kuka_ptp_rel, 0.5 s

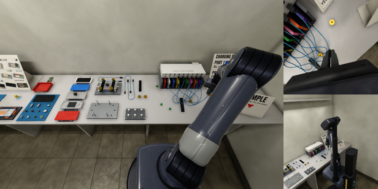R joints 36 48 73 -1 48 -4, 516 -334 924, 15 -12 -98, -52 -85 3, 6. Torso joints 523. Base. Head 0 52. Camera 16 152 1541, 61 0 -79, 0 -100 0

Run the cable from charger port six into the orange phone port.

PTP_REL {A1 -2.54, A2 13.94, A3 -22.13, A4 4.91, A5 11.33, A6 -27.28}
GRIP(0.0)
